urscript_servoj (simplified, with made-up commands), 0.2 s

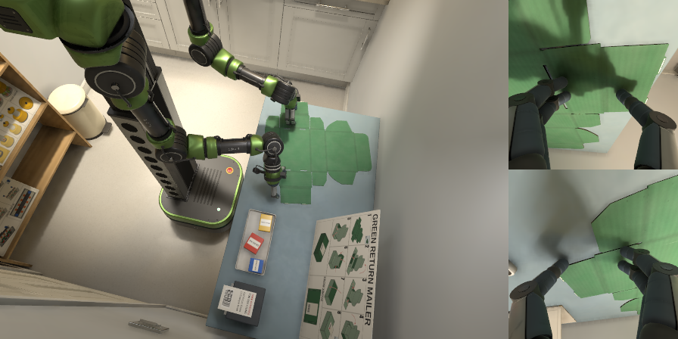R joints -19 -1 87 -39 -88 -62, 482 -159 920, 25 5 -97, 1 100 5, 74, tips 0 -45 146, 12 46 146, -12 44 147. L joints -15 -3 89 -40 -85 -67, 479 190 921, 24 -4 -97, 2 100 -3, 68, tips 0 43 145, 12 -45 146, -12 -41 147. Torso joints 835. Base. Camera 475 -634 2105, -8 40 -91, 97 22 1
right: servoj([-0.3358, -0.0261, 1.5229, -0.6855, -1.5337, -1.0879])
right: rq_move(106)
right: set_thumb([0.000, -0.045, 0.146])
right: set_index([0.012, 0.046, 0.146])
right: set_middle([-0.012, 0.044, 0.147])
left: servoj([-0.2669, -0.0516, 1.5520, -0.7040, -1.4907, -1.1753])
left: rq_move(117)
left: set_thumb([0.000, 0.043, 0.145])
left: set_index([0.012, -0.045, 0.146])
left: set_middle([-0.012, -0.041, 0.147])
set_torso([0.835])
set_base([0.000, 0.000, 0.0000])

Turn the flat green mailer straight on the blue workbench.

right: servoj([-0.3397, -0.0246, 1.5267, -0.6986, -1.5502, -1.1055])
right: rq_move(137)
right: set_thumb([0.000, -0.044, 0.146])
right: set_index([0.012, 0.036, 0.146])
left: servoj([-0.2646, -0.0465, 1.5275, -0.7051, -1.4742, -1.1633])
left: rq_move(118)
left: set_thumb([0.000, 0.043, 0.146])
left: set_index([0.012, -0.042, 0.147])
left: set_middle([-0.012, -0.043, 0.147])
set_torso([0.834])
set_base([0.000, 0.000, -0.0002])
